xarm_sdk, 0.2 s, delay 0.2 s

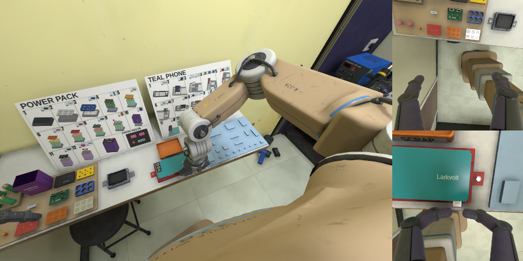R 333 -178 12, 11 -1 -99, -14 -99 0, 17, tips 0 -18 130, 0 16 130. L 329 308 235, 0 0 -100, 0 -100 0, 126, tips 0 75 146, 0 -74 147. Base. Head -30 50. Camera 85 -38 619, 55 -33 -77, -51 -86 0
right.set_servo_cartesian([333.2, -178.1, 11.9, -179.9, -6.4, -8.2])
right.set_gripper_position(113)
right.move_thumb(0.0, -17.6, 130.3)
right.move_index(0.0, 15.8, 130.0)
left.set_servo_cartesian([328.7, 308.5, 235.2, 179.9, 0.2, 0.0])
left.set_gripper_position(850)
left.move_thumb(0.0, 74.6, 146.0)
left.move_index(0.0, -74.0, 146.6)
base.move(0.0, 0.0, 0.0)
head.move(-30.5, 49.8)

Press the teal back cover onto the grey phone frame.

right.set_servo_cartesian([329.9, -170.9, 7.7, -180.3, -20.8, -8.1])
right.set_gripper_position(21)
right.move_thumb(0.0, -9.9, 130.2)
right.move_index(0.0, 8.2, 130.9)
left.set_servo_cartesian([328.8, 308.6, 235.2, 179.9, 0.2, 0.0])
base.move(0.0, -0.1, 0.0)
